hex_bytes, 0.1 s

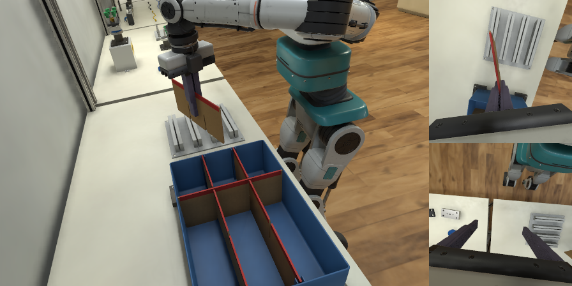R -81 269 1167, 0 100 0, 18 0 -98, 128. L -96 384 672, 0 100 0, 82 0 57, 2. Base. Camera 559, -7 59 80, 99 12 0

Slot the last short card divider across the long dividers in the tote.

80080080080080080000071A7A58057F380C71DFFF800800800
